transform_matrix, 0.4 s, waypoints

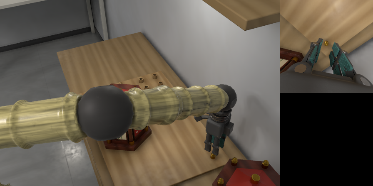R 887 -507 84, 0 0 -100, 96 29 0, 32. Base. Camera 274 -974 974, 41 64 -65, 81 -58 -5
matrix: -0.291 0.957 -0.002 0.887 0.957 0.291 -0.001 -0.507 -0.001 -0.002 -1.000 0.084; gripper: 0.032
base: 0.000 0.000 0.000

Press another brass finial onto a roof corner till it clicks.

matrix: -0.291 0.957 -0.002 0.886 0.957 0.291 -0.002 -0.506 -0.001 -0.002 -1.000 0.044; gripper: 0.024
